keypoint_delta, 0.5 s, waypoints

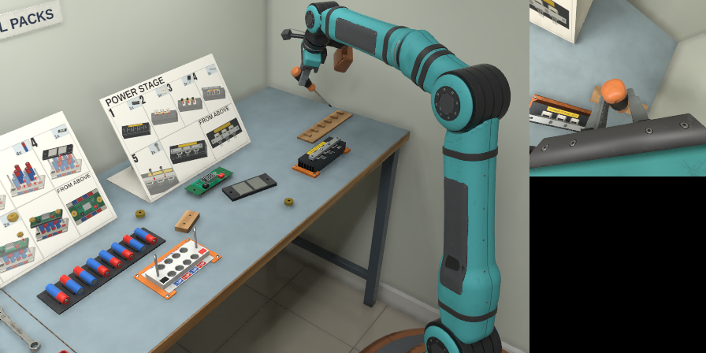R 111 645 1537, -21 91 35, 2 -35 94, 33. Camera 850, 0 55 84, 100 1 0

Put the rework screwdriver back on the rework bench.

R430554558596496517554510490
